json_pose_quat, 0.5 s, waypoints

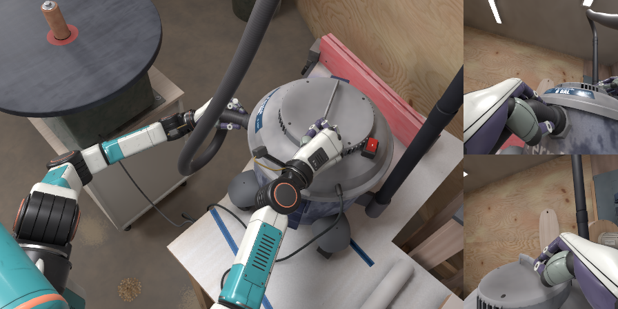R 578 431 422, 14 87 -48, 81 18 56, 0, tips 23 52 116, 21 59 122, 3 54 125, -12 49 119, -28 51 106. L 398 584 251, 92 -40 -2, -29 -64 -71, 28, tips 18 -22 122, 22 -67 123, 0 -61 125, -12 -49 120, -27 -51 106. Camera 399 -83 1122, -2 53 -85, 100 3 0
{"right": {"position": [0.578, 0.431, 0.422], "rotation": [0.179, -0.426, -0.748, -0.477], "gripper": 0.000, "thumb": [0.023, 0.052, 0.116], "index": [0.021, 0.059, 0.122], "middle": [0.003, 0.054, 0.125], "ring": [-0.012, 0.049, 0.119], "little": [-0.028, 0.051, 0.106]}, "left": {"position": [0.398, 0.584, 0.251], "rotation": [0.131, -0.588, 0.404, -0.689], "gripper": 0.028, "thumb": [0.018, -0.022, 0.122], "index": [0.022, -0.067, 0.123], "middle": [0.000, -0.061, 0.125], "ring": [-0.012, -0.049, 0.120], "little": [-0.027, -0.051, 0.106]}}

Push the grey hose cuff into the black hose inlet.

{"right": {"position": [0.575, 0.415, 0.439], "rotation": [0.176, -0.435, -0.747, -0.471], "gripper": 0.024, "thumb": [0.014, 0.027, 0.122], "index": [0.021, 0.068, 0.123], "middle": [0.004, 0.068, 0.124], "ring": [-0.013, 0.065, 0.120], "little": [-0.028, 0.070, 0.108]}, "left": {"position": [0.400, 0.585, 0.251], "rotation": [0.129, -0.584, 0.401, -0.694], "gripper": 0.012, "thumb": [0.023, -0.076, 0.089], "index": [0.019, -0.027, 0.106], "middle": [0.005, -0.040, 0.114], "ring": [-0.012, -0.050, 0.120], "little": [-0.028, -0.051, 0.107]}}
